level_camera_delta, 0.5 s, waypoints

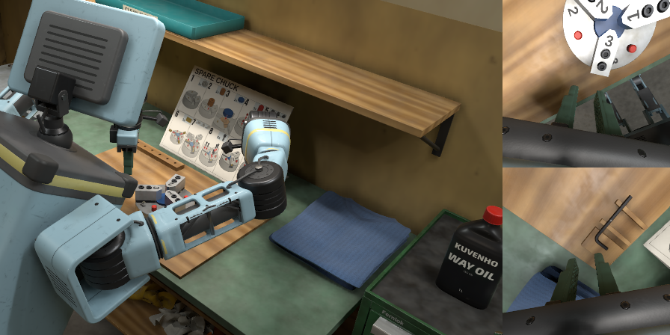R 96 794 1234, 0 100 -1, -21 1 98, 25. L -241 734 1205, 0 100 0, 11 0 -99, 24. Base. Camera 893, 6 50 86, 99 -11 0

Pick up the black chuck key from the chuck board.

R456522546500592499500 L500500500 B500500500
